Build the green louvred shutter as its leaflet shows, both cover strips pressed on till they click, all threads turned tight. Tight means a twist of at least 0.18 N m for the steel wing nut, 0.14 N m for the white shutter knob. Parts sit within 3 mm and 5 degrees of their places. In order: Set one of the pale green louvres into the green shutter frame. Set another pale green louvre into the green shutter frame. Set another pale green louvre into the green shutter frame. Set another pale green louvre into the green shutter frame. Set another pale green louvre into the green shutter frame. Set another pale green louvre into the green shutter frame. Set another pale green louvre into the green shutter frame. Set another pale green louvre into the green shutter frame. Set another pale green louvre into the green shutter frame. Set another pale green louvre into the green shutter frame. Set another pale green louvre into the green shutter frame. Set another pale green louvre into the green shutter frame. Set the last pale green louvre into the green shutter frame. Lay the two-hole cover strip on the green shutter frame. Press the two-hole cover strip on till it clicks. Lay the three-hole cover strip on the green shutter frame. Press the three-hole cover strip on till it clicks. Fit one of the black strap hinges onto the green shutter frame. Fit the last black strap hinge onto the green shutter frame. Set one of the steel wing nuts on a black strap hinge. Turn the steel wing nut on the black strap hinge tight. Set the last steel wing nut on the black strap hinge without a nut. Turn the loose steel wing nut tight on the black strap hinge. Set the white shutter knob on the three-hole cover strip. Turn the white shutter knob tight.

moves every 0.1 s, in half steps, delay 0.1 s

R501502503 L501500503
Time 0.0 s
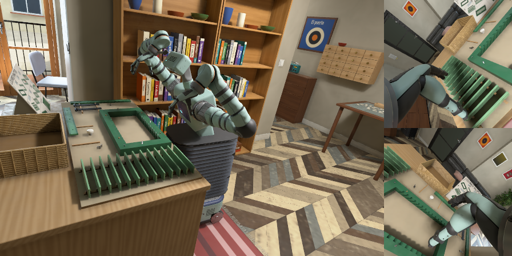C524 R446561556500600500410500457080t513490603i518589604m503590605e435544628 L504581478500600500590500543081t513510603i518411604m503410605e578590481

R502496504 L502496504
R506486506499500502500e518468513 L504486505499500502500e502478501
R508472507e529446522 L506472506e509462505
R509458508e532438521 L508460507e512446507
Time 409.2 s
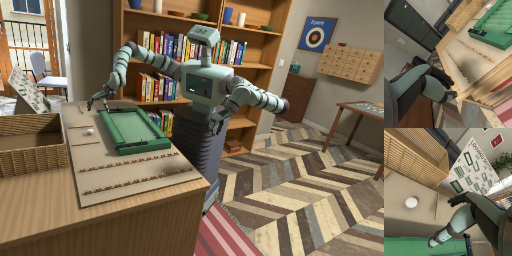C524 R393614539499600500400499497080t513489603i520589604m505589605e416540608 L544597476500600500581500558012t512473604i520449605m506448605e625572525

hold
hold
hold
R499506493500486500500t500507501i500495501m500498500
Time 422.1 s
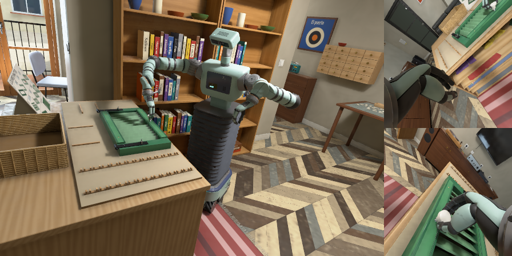C524 R459622561499600500535500406024t513519604i520556605m505556605e441563652 L576597518500600499581500559012t512473604i520449605m506448605e654573564

R496510498
R494506500
R494506500
R494506497
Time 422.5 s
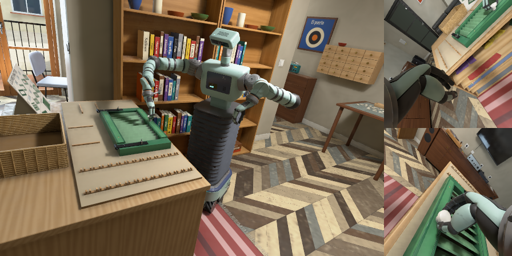C524 R459623561499600500535500406024t513520604i520556605m505557605e441564652 L576597518500600500581500559012t512473604i520449605m506448605e654573564

R494508497
hold
hold
Rt501514497i499492498m500494498
Rt500505499i500497499m500498499
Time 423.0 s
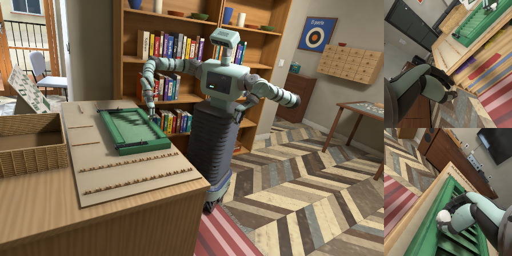C524 R459624561499600500535500406027t513518604i520558605m505558605e441564652 L576597518500600500581500559012t512473604i520449605m506448605e654573564

Rt500499500i500501500m500501500
Rt500499500i500501500m500501500
Rt500498500i500502500m500502500
Rt500498500i500502500m500502500
Rt500495500i499506500m500506500
Rt499490500i499511500m500511500
Ri500511500m500511500
Ri500507500m500507500
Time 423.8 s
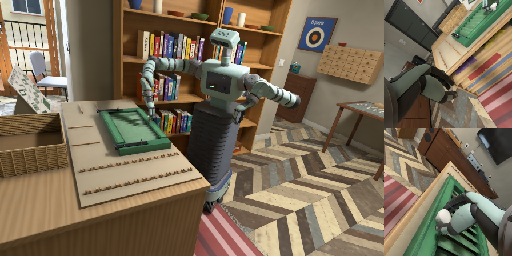C524 R459624561499600500535500406043t513511605i520567606m505567605e441564652 L576597518500600500581500559012t512473604i520449605m506448605e654573564

hold
hold
R497504497
R497504494
R497504494
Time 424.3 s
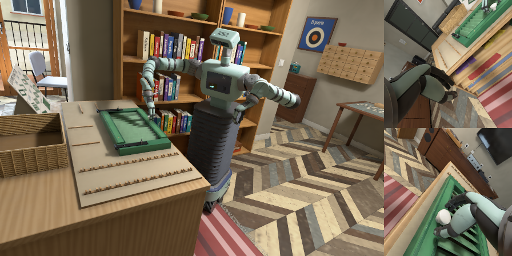C524 R459624561499600500535500406051t512507604i520572606m505572605e441564652 L576597518500600500581500559012t512473604i520449605m506448605e654573564

R499504493
R499504493
R497502494
hold
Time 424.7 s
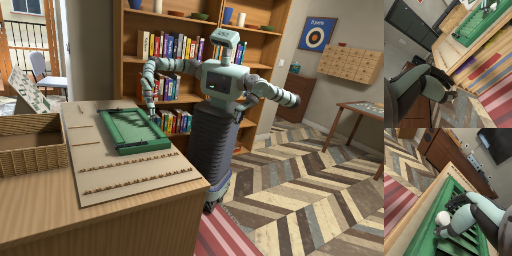C524 R460624560499600500535500406051t512507604i520572606m505572605e442564651 L576597518500600500581500559012t512473604i520449605m506448605e654573564

hold
hold
hold
R500506489
R508506479
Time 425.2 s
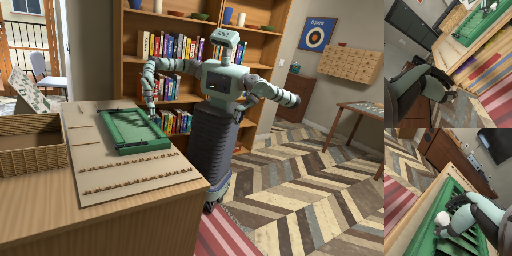C524 R460624559499600500535500406051t512507604i520572606m505572605e442565650 L576597518500600499581500559012t512473604i520449605m506448605e654573564

R516504482
R524504488
R525504482
R518504472t502508501 L497504497
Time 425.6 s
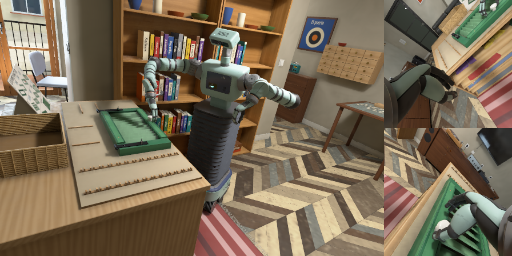C524 R465624556499600500535500406058t513501604i520572606m505572605e444565647 L576597518500600499581500559012t512473604i520449605m506448605e654573564

R503504465t500510501
R488504464t498511500
R474506472t495509500
R465506483499500499500t494505499
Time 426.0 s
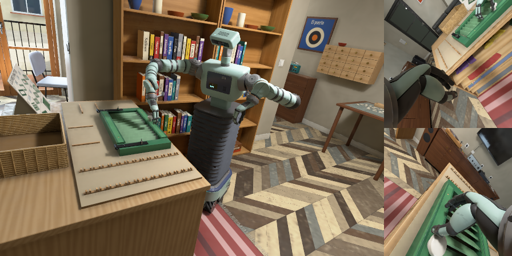C524 R465624550499600500535501406047t516512605i520572606m505572605e447567641 L576597518500600500581500559012t512473604i520449605m506448605e654573564

R463506499t495500500
R466504513500500500500t496497500
R477504525t497494500
R489506529t499491500e485470522
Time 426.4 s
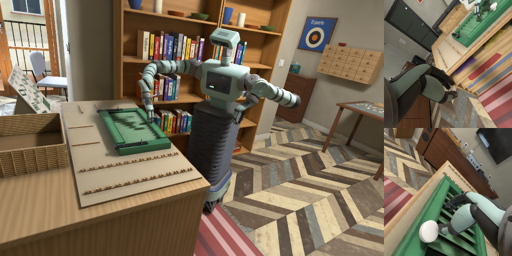C524 R459624552499600500535500406043t509516604i520572606m505572605e445568644 L576597518500600500581500559012t512473604i520449605m506448605e654573564

R505506528t502490500e487470521
R518504525t505489500
R526504514t509492501
R531504498t511497501
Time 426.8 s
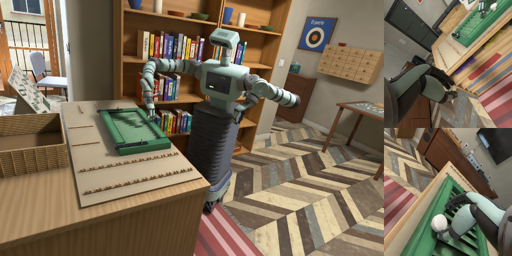C524 R461624557499600500535500406056t507502604i520572606m505572605e443565648 L576597518500600499581500558012t512473604i520449605m506448605e654573564

R527504483t510501501
R518504472t507505501
R504506466t503506500
R488506467t500506500
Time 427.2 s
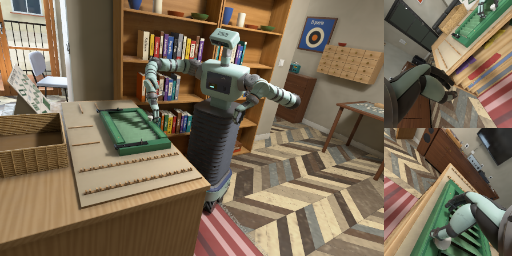C524 R466624553499600500535500406056t518503604i520572606m505572605e446566644 L576597518500600500581500559012t512473604i520449605m506448605e654573564

R475504477t498506500
R467504485t495504500
R462504497t493501500
R463506513t491497500
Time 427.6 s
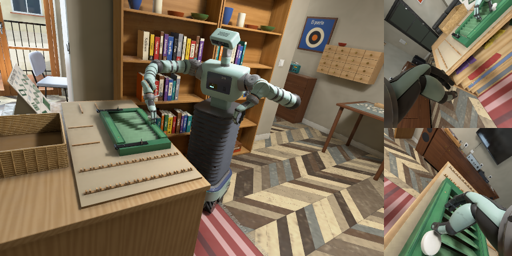C524 R462624549500600500534500406044t521515604i520572606m505572605e447568641 L576597518500600500581500559012t512473604i520449605m506448605e654573564

R471508524t490492500
R482510533t491486501
R500508535t496483501
R517506527t501484500e491470517
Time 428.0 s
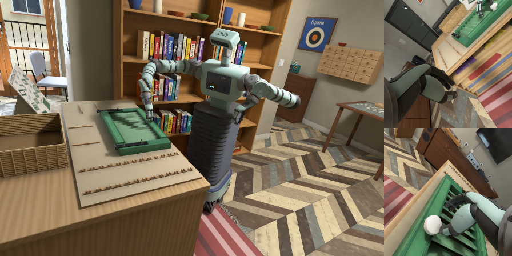C524 R459624555499600500535500406048t505510604i520572606m505572605e443567647 L576597518500600500581500558012t512473604i520449605m506448605e654573564

R528504512t505489500
R530504497t507495500
R523506484t506500500
R514504474t505503500
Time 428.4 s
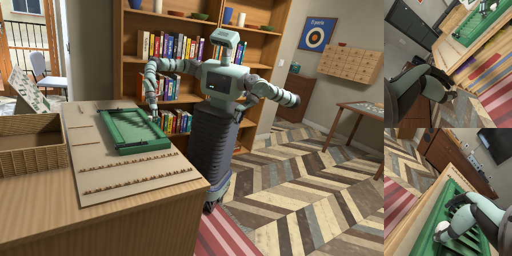C524 R465624556499600500535500406061t512498604i520572606m505572605e444565647 L576597518500600500581500559012t512473604i520449605m506448605e654573564

R501504466t502505500
R490504466t500507500
R475504474t496508500
R464504482t493507500
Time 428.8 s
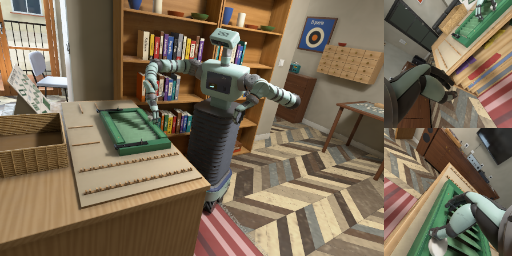C524 R465624550500600500534500406054t522505604i520572606m505572605e447567641 L576597518500600499581500559012t512473604i520449605m506448605e654573564

R459506497t492504501
R460508513t489499501
R469508526t489494500
R483508535t490488500
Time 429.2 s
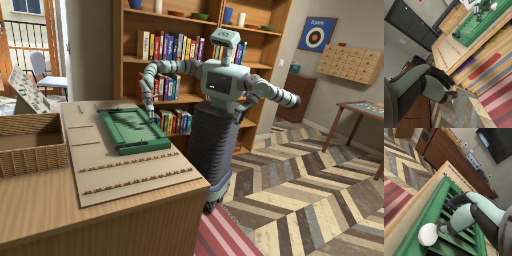C524 R459624551499600500534500406040t510519604i520572606m505572605e445568644 L576597518500600500581500559012t512473604i520449605m506448605e654573564

R500508533t497485500
R516506526t501487500
R525504512t506491500e498472504
R530504497t508495501e507470488
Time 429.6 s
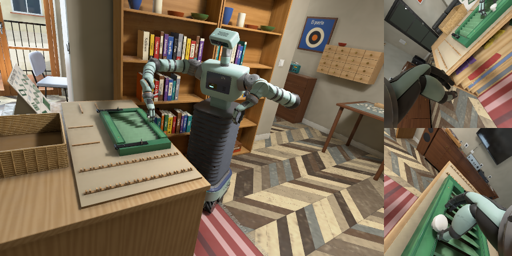C524 R462624557499600500535500406057t505501603i520572606m505572605e443565648 L576597518500600499581500559012t512473604i520449605m506448605e654573564

R525504482t508500501e512484481
R515506472t507504501e516492474
R501506466t505508501
R488504467t501510500
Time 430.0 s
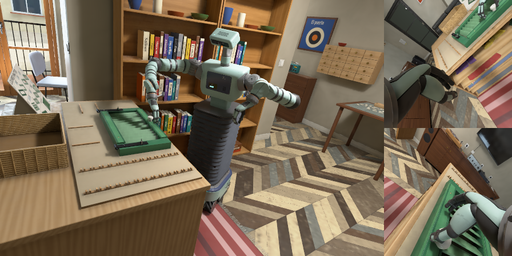C524 R466624553499600500535500406061t517498604i520572606m505572605e446566644 L576597518500600499581500559012t512473604i520449605m506448605e654573564

R474504472t497511500
R464506482t494510500
R459506497t492506500
R461506511t490500500
